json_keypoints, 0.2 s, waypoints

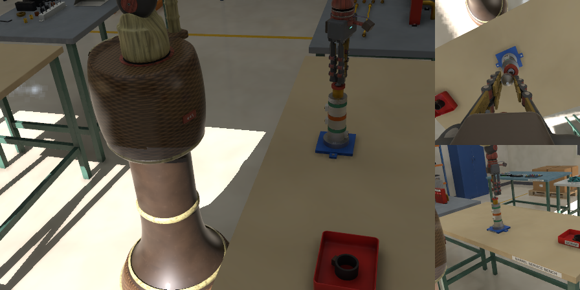R 598 282 269, 1 0 -100, -7 100 0, 30. Base. Camera 1309 -980 978, -59 59 -55, 74 66 -9
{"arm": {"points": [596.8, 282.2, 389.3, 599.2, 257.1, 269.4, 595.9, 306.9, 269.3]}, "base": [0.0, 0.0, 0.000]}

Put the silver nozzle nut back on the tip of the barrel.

{"arm": {"points": [586.3, 292.1, 390.4, 591.6, 272.3, 270.5, 582.4, 311.4, 270.3]}, "base": [0.1, 0.0, 0.000]}
